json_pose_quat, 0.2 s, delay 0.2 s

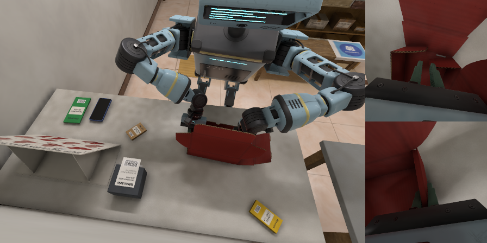R 494 -100 25, 53 1 -85, 1 -100 0, 9. L 484 111 72, -7 0 -100, 100 0 -7, 19. Base. Camera 859 -67 770, -52 -10 -85, -22 98 1
{"right": {"position": [0.494, -0.100, 0.025], "rotation": [0.002, -0.961, -0.003, -0.277], "gripper": 0.009}, "left": {"position": [0.484, 0.111, 0.072], "rotation": [0.028, -0.707, -0.707, 0.024], "gripper": 0.019}, "base": [0.000, 0.000, 0.000]}

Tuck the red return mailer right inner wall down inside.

{"right": {"position": [0.495, -0.099, 0.025], "rotation": [0.004, -0.960, -0.003, -0.281], "gripper": 0.019}, "left": {"position": [0.484, 0.111, 0.071], "rotation": [0.029, -0.707, -0.707, 0.026], "gripper": 0.020}}
